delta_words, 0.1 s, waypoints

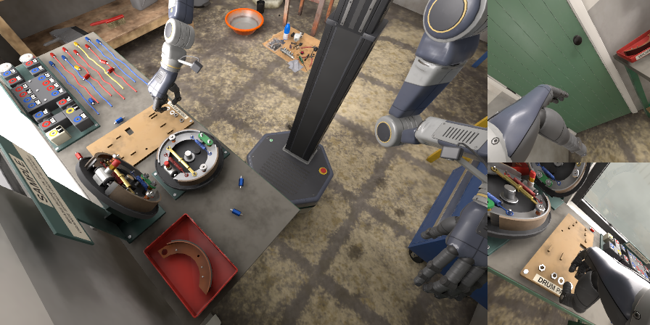R -246 614 551, 0 100 0, -70 0 -72, 11, tips 17 28 106, 18 66 108, 7 44 74, -10 41 66, -21 39 59. L 366 476 52, -17 96 -24, 56 29 77, 96, tips 15 12 123, 21 -106 124, 4 -106 125, -13 -107 122, -28 -104 102. Base. Camera 640, 2 88 48, 100 -2 0

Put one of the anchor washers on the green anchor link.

R down 4 tipright 1 close 1t500499501i500500500m500500500l500500499 L right 0 tipaway 0
